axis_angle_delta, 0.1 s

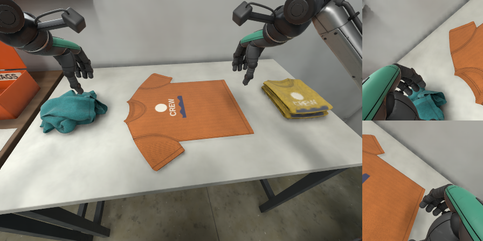R 573 -215 180, -1 1 -100, 100 3 -1, 59, tips 15 10 124, 21 84 126, 4 84 125, -12 84 122, -27 85 110. L 563 238 172, -1 0 -100, -100 -3 1, 59, tips 15 -10 124, 21 -84 126, 4 -84 125, -12 -84 122, -27 -85 110. Base. Head -4 36. Camera 175 -6 422, 67 -6 -74, -7 -100 1

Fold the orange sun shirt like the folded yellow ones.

right position: 3.4 -0.5 -2.2; rotation: -0.05 -0.69 0.72 0.7; gripper: 4.8; thumb: 0.0 0.3 0.0; index: 0.0 -0.3 0.0; middle: 0.0 -0.4 0.0; ring: 0.0 -0.2 0.0; little: 0.0 0.1 -0.1
left position: 3.0 -2.2 -1.9; rotation: -0.05 -0.69 0.72 0.7; gripper: 4.7; thumb: 0.0 -0.3 0.0; index: 0.0 0.3 0.0; middle: 0.0 0.4 0.0; ring: 0.0 0.3 0.0; little: 0.0 -0.1 -0.1
base: 0.0 0.0 0.0
